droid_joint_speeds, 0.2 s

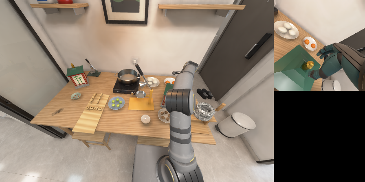R joints -20 37 -49 76 37 43 -16, 620 -114 317, 0 0 -100, 96 -29 0, 50, tips 13 8 104, 20 70 106, 6 71 105. Torso joints 565. Base. Head 6 46. Camera 21 167 789, 69 7 -72, 10 -100 0

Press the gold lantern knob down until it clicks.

[-0.30, -0.47, -0.27, 0.03, -0.40, 0.36, 0.20, 0.38, 0.000, 0.000, 0.000, 0.000, 0.000, 0.000, 0.000, 0.000, 0.000, 0.000, 0.000, 0.000, 0.00, 0.00, 0.00]
